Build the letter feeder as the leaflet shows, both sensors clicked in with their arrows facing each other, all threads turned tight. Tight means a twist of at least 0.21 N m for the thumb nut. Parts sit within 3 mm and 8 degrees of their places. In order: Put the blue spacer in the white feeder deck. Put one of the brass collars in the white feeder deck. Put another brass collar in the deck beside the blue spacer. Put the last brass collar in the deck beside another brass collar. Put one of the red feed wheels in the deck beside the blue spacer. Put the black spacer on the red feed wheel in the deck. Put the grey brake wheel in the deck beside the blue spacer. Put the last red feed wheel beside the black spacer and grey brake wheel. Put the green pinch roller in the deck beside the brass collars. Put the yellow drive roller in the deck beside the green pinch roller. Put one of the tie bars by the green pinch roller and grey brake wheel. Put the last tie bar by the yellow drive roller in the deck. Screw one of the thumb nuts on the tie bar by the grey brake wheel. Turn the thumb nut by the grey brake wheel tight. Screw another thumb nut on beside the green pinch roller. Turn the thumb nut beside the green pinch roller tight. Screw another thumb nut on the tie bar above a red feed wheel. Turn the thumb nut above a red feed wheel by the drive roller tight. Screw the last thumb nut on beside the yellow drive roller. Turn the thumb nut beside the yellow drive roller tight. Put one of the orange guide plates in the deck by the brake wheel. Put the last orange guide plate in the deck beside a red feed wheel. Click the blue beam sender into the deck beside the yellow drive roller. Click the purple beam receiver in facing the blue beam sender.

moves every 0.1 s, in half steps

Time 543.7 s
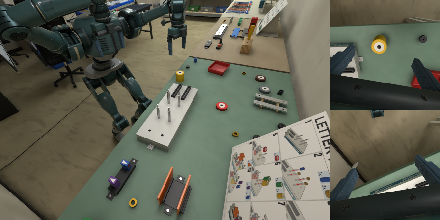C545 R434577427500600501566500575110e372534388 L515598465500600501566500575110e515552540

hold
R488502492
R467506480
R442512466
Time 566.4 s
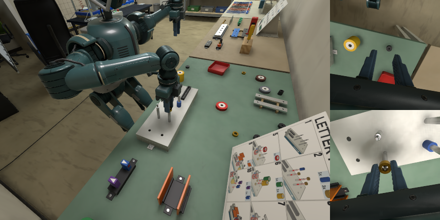C545 R500612361500600501544499590022e429559337 L516584495499600500544500590031e514558564

R500512500
R500510500
hold
hold
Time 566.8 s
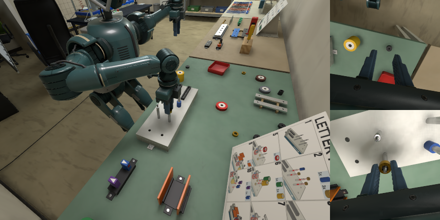C545 R500614361500600501544499590022e429560337 L516584495499600500544500590031e514558564

hold
R500518500
R500538500
R498548499
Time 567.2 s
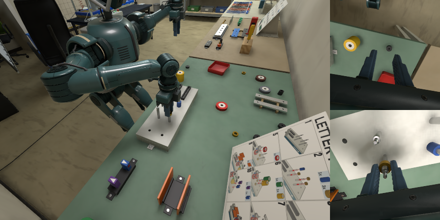C545 R500619361500600501544499590022e429561336 L516584495499600500544500590031e514558564

R500546500e501510498
R500544500
R500542500
R499530502
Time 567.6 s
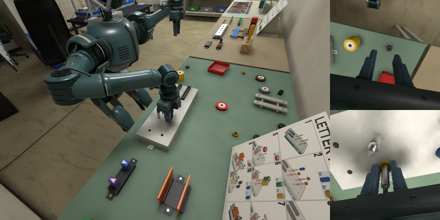C545 R500628361500600501544499590022e429564336 L516584495499600500544500590031e514558564

R500518500
R500508500
hold
hold
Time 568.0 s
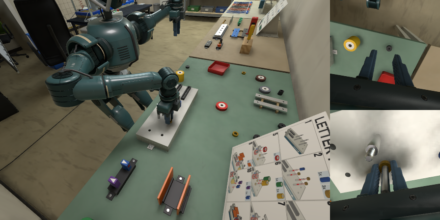C545 R500629361500600501544499590022e430565336 L516584495499600500544500590031e514558564

R500500500500500500511
hold
hold
hold
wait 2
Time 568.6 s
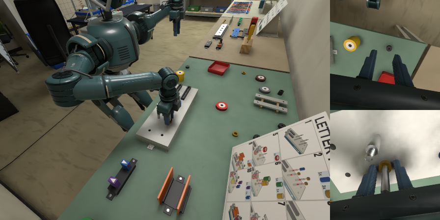C545 R500629361500600501544499590033e430565336 L516584495499600500544500590031e514558564

R500476500
R500446500
R500414500
R497398501
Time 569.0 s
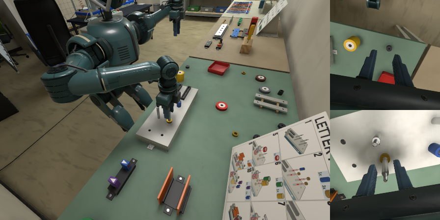C545 R499616361500600501544499590033e429562336 L516584495499600500544500590031e514558564

R492390504e491456508
R481396506e485458508
R452414518502502501500e464470501
R423436529e443484494
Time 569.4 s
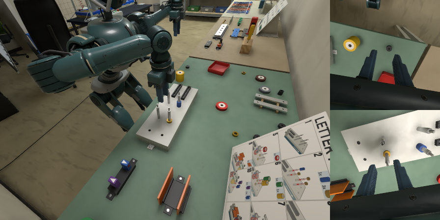C545 R492596363500600502545498589033e425554337 L516584495499600500544500590031e514559564

R406452534 L498498499
R401460536
R399464538
R399466536
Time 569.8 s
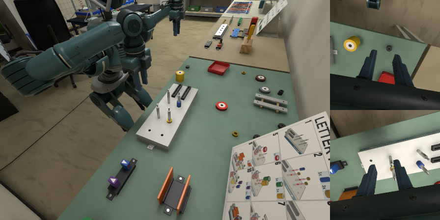C545 R471588371500600501545499590033e410554335 L516584495499600500544500590031e514558564

R411472531e443504500
R432480526e457500502
R452486518
R468492513
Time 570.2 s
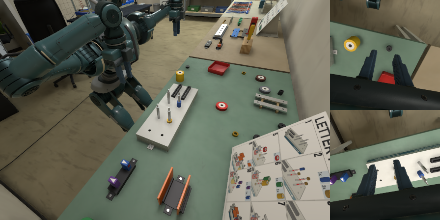C545 R459584375500600501545499589033e400554336 L516584495499600500544500590031e514558564

R485496506
R495498503
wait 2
B500501498
B501502490
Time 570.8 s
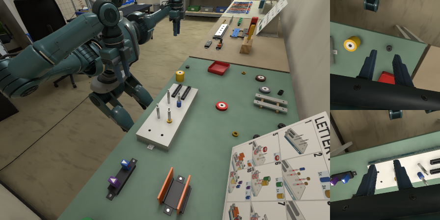C545 R457583376500600501545499589033e399555336 L516584495499600500544500590031e515558564

B501505479
B502508468
B502511459
B503513449
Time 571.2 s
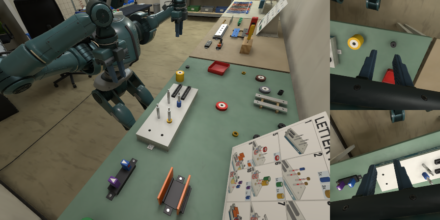C545 R452583376500600501551499586033e390555340 L519584490499600500550500587031e524558558

B504515440
B505516433
B505517428
B506519423
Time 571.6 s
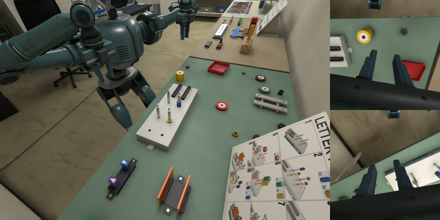C545 R438583377500600501567499574033e372555354 L527584475499600500567500574031e545558542

L500500500501500498500 B506520420
B506520417
B506520418
B506520420
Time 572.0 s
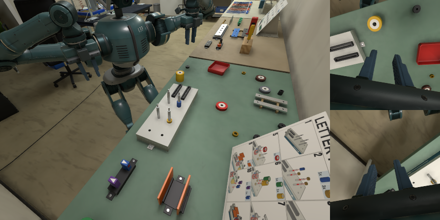C545 R423583382501600501583499556033e353555375 L532584456500600501582500557031e565558517

B506519422
B505517428
B504516434
B504515440
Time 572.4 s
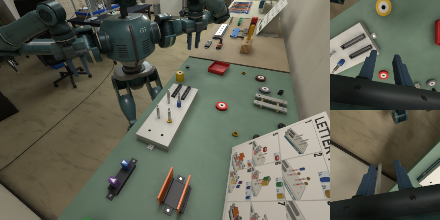C545 R410583389501600501593499537033e340555398 L533584438500600501593499537031e578558490

B503513448
B503510458
B502508468
B501505480
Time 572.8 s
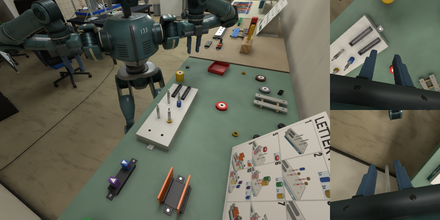C545 R403583395501600501597499524033e335555413 L532584428500600500597499525031e583558474

B500502490
hold
hold
hold
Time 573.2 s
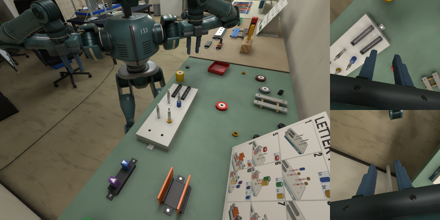C545 R402583396501600501597499523033e334555415 L531584426500600500597499523031e584558471

hold
hold
L509512480500484500509
L521524456500466500500
L533538433500448500500
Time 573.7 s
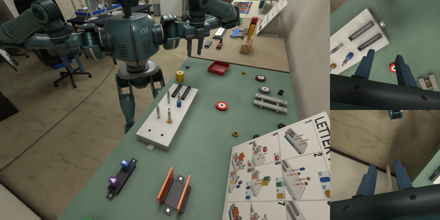C545 R402583396501600501597499523033e335555415 L533586422500600501594499535040e584559470

L540546419500436500500
L543552409500430500500
L544552407498430499500e494502468
L546552408498428499500
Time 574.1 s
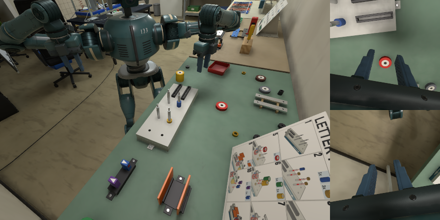C545 R402583396501600501597499523033e335555415 L542597404500600502567499574040e583561464

L546550408498428499500
L544552407498428499500
L543552409498428499500
L544552407498428499500
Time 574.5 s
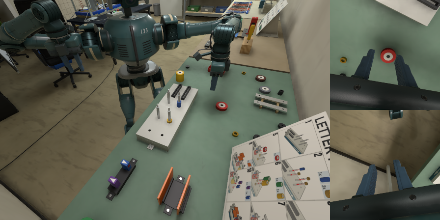C545 R402583396501600501597499523033e335555415 L551608386500600502521498598040e580562453

L544552407498428499500
L544552407498428499500
L546552408498428499500
L546552408498428499500
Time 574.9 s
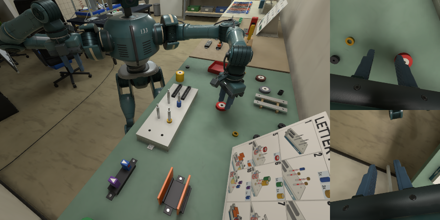C545 R402583396501600501597499523033e335555415 L561619367500600502470498595040e573566440

L543550409498430499500
L537542422498440499500
L527534437496452499500
L520524454496466499500
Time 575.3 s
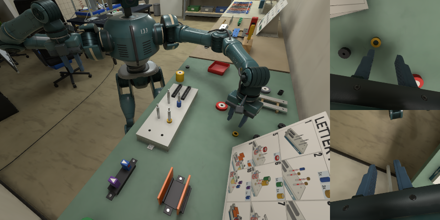C545 R402583396501600501597499523033e335555415 L569628351500600502432499573040e561571425

L513516468498478499500
L506508483498488499500
L502502494
hold
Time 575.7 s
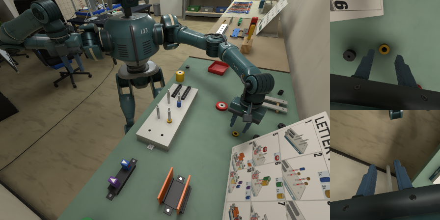C545 R402583396501600501597499523033e335555415 L571630347500600501425500566040e556573420

hold
L500520500
L502538501
L504548501
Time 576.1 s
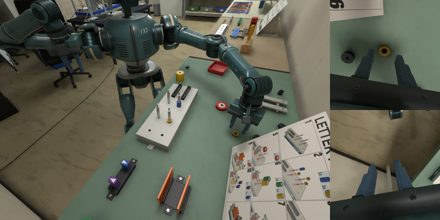C545 R402583396501600501597499523033e335555415 L571633347500600500425500566040e556575420

L503540499
L500528500
L498516499
hold
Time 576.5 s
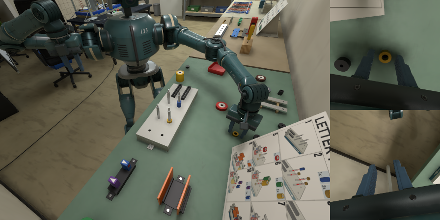C545 R402583396501600501597499523033e335555415 L571640347500600500425500566040e555578420

L500504500
L500502500
hold
hold
L500500500500500500460
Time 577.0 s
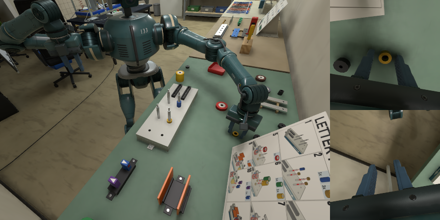C545 R402583396501600501597499523033e335555415 L571641347500600500425500566040e555578420

hold
hold
hold
hold
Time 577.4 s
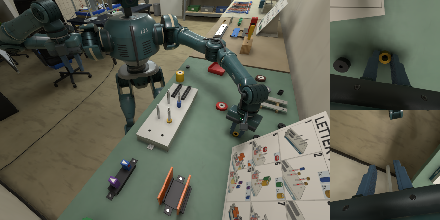C545 R402583396501600501597499523033e335555415 L571641347500600500425500566023e555578420

hold
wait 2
L498474499502504501500
L492448504502510501500
L476424515500522500500
